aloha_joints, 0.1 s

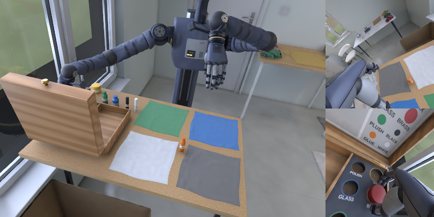R joints 38 58 -14 59 49 -63 8, 579 -655 877, 0 0 -100, 89 -45 0, 56, tips 15 11 124, 23 82 125, 6 82 125, -10 40 66, -22 39 59. L joints 110 12 -81 75 72 -91 62, 611 -8 1175, 0 0 -100, -100 0 0, 96, tips 15 12 123, 21 -106 124, 4 -106 125, -13 -107 122, -28 -104 102. Torso joints 660. Base. Camera 1401 -193 1569, -81 2 -58, -4 99 9
[1.918, 0.205, -1.414, 1.317, 1.265, -1.585, 1.087, 1.00, 0.015, 0.012, 0.123, 0.021, -0.106, 0.124, 0.004, -0.106, 0.125, -0.013, -0.107, 0.122, -0.028, -0.104, 0.102, 0.662, 1.020, -0.240, 1.035, 0.857, -1.095, 0.142, 0.58, 0.015, 0.011, 0.124, 0.023, 0.082, 0.125, 0.006, 0.082, 0.125, -0.010, 0.040, 0.066, -0.022, 0.039, 0.059, 0.660, 0.000, 0.000, 0.000]

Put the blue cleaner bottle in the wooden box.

[1.918, 0.205, -1.414, 1.318, 1.265, -1.586, 1.088, 1.00, 0.015, 0.012, 0.123, 0.021, -0.106, 0.124, 0.004, -0.106, 0.125, -0.013, -0.107, 0.122, -0.028, -0.104, 0.102, 0.682, 1.031, -0.240, 1.049, 0.858, -1.125, 0.145, 0.58, 0.015, 0.012, 0.124, 0.023, 0.083, 0.125, 0.006, 0.082, 0.125, -0.010, 0.040, 0.066, -0.021, 0.039, 0.059, 0.660, 0.000, 0.000, 0.000]
